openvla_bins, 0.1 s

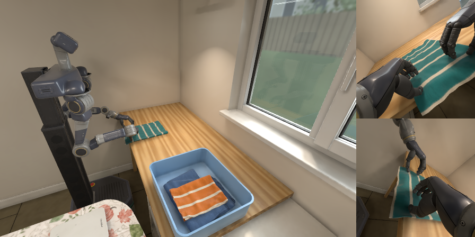R -361 145 1276, -11 71 70, -15 -71 69, 36, tips 15 22 124, 21 72 126, 4 72 125, -13 73 121, -28 75 109. L -419 75 1408, 35 88 34, -92 39 -7, 37, tips 15 -21 124, 21 -72 125, 4 -73 125, -13 -72 122, -28 -75 109. Base. Camera 1542, 0 -89 -46

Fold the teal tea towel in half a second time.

127 122 124 128 131 131 181 128 122 128 128 132 128 128 132 128 128 132 128 128 132 128 127 122 124 128 128 128 201 128 134 127 128 124 128 128 124 128 128 124 128 128 125 128 128 128 128
